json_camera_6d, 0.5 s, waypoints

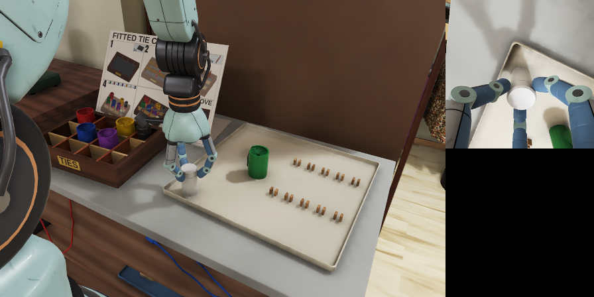R -74 46 719, -1 85 53, 61 -41 68, 33, tips 0 -22 147, 23 13 147, -22 13 147. Base. Camera 488, 1 -85 -53
{"arm": {"position": [-0.074, 0.046, 0.719], "rotation": [-0.792, -0.330, 0.514, 0.611, -0.412, 0.676], "gripper": 0.033, "thumb": [0.000, -0.022, 0.147], "index": [0.023, 0.013, 0.147], "middle": [-0.022, 0.013, 0.147]}, "base": [0.000, 0.000, 0.000]}

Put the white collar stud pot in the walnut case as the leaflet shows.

{"arm": {"position": [-0.076, 0.028, 0.709], "rotation": [-0.792, -0.330, 0.514, 0.611, -0.412, 0.676], "gripper": 0.017, "thumb": [0.000, -0.013, 0.143], "index": [0.012, 0.007, 0.142], "middle": [-0.011, 0.006, 0.142]}, "base": [0.000, 0.000, 0.000]}
